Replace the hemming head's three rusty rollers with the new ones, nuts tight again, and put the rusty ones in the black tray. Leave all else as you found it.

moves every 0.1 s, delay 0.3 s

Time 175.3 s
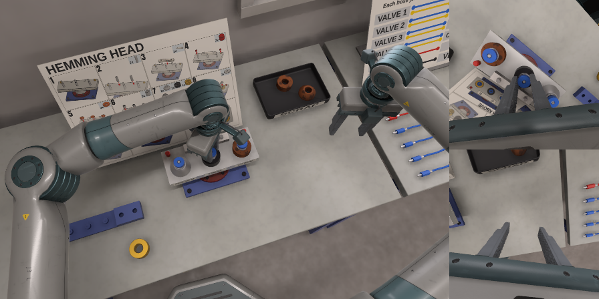C568 R582694344500600500600500497066e634645279 L493703332500600500449500414026e416647297

L499499498500565500500
L499499498499565500500e504504501
L499499498499566500500
L499499498500566500500
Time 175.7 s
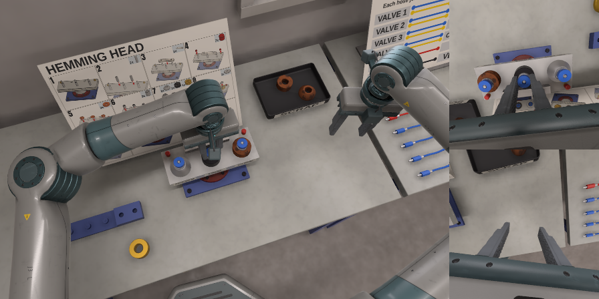C568 R582694344500600500600500496066e634645279 L493703332500600500402500478026e416649297

L499499498500562499500e502503501
L499499498499543499500
hold
L499499498500506500500
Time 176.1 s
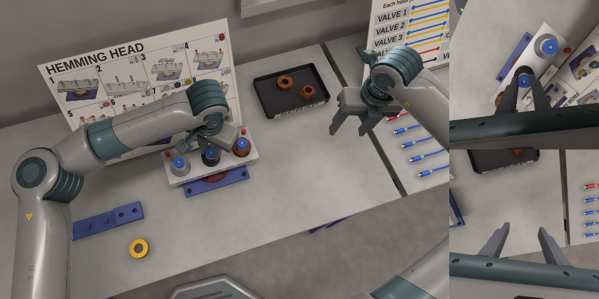C568 R582694344500600500600500496066e634645279 L493703332500600500417500556026e417650298

hold
hold
L499499498500492500515
L499499498500482500512
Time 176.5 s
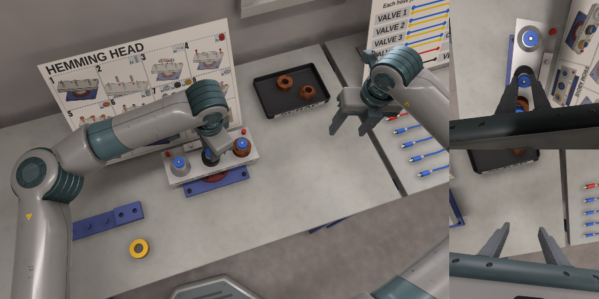C568 R582694344500600500600500496066e634645279 L493703332500600500444500583026e416650298

L499499499500465500500
L499499499500451500500
L500499499500442500500e503496500
L500499499500439500500
